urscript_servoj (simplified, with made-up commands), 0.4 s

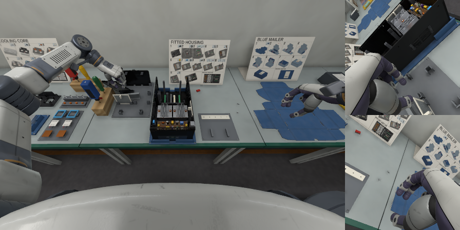R joints 135 108 -114 132 74 -81 30, 390 -429 277, 1 -1 -100, 100 -9 1, 33, tips 15 23 124, 24 71 126, 7 71 125, -10 40 66, -21 39 59. L joints 84 42 -86 54 124 -86 -90, 625 290 180, 2 -2 -100, 15 99 -2, 11, tips 15 -28 125, 15 -65 125, 6 -43 75, -10 -40 66, -21 -39 59. Torso joints 678. Base. Head 0 54. Camera 123 0 613, 58 0 -81, 0 -100 0
right: servoj([2.3602, 1.8815, -1.9869, 2.3069, 1.2935, -1.4154, 0.5289])
right: rq_move(167)
right: set_thumb([0.015, 0.023, 0.124])
right: set_index([0.024, 0.071, 0.126])
right: set_middle([0.007, 0.071, 0.125])
right: set_ring([-0.010, 0.040, 0.066])
right: set_little([-0.021, 0.039, 0.059])
left: servoj([1.4693, 0.7360, -1.4929, 0.9381, 2.1658, -1.4925, -1.5722])
left: rq_move(226)
left: set_thumb([0.015, -0.028, 0.125])
left: set_index([0.015, -0.065, 0.125])
left: set_middle([0.006, -0.043, 0.075])
left: set_ring([-0.010, -0.040, 0.066])
left: set_little([-0.021, -0.039, 0.059])
set_torso([0.678])
set_base([0.000, 0.000, 0.0000])
set_head([0.0013, 0.9489])

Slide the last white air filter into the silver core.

right: servoj([2.3605, 1.8827, -1.9865, 2.3067, 1.2937, -1.4157, 0.5275])
left: servoj([1.3983, 0.7239, -1.4762, 0.8123, 2.1412, -1.4355, -1.5685])
left: set_ring([-0.010, -0.041, 0.065])
set_head([0.0007, 0.9477])
